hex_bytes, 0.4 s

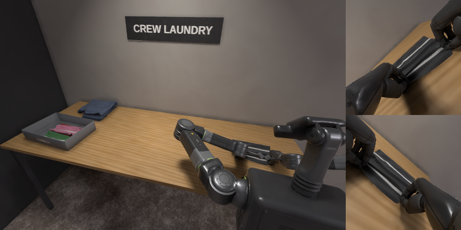R 598 719 682, 5 97 22, 21 -22 95, 0, tips 14 51 120, 17 56 126, 4 54 124, -13 49 122, -28 51 110. L 434 719 739, 10 97 20, -44 22 -87, 0, tips 16 -52 119, 25 -58 126, 4 -51 123, -13 -50 122, -28 -52 109. Base. Camera 733, 1 50 87, 100 -2 0

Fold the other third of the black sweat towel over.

7F083C74D87480E7CBFFF8008008008008008008008008008008008008008008007EA7C8754781805828FF67FA7E380180080080080080080080080E80080B80F800800800800
